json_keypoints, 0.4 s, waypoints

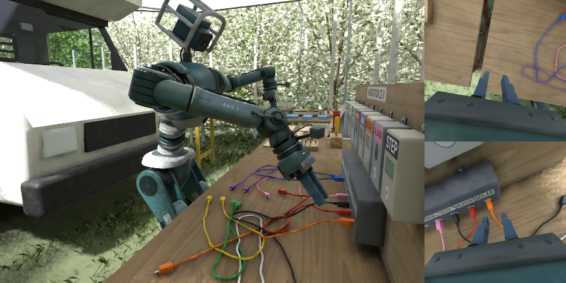R 551 -436 114, 58 -10 -81, -18 -98 -1, 28. L 339 374 232, 20 -1 -98, -2 -100 0, 28. Base. Camera 530 -1119 368, -33 93 -18, 94 33 -2
{"right": {"points": [481.7, -424.4, 211.0, 555.4, -412.5, 114.0, 546.9, -459.5, 113.5]}, "left": {"points": [315.4, 374.6, 349.6, 339.0, 349.8, 232.1, 339.9, 397.5, 231.9]}, "base": [0.0, 0.0, 0.000]}

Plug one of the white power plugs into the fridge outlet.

{"right": {"points": [455.5, -485.0, 225.8, 524.2, -502.1, 126.0, 497.1, -541.4, 125.5]}, "left": {"points": [315.4, 374.3, 349.7, 339.0, 349.5, 232.2, 340.0, 397.2, 232.0]}, "base": [0.2, 0.0, 0.000]}
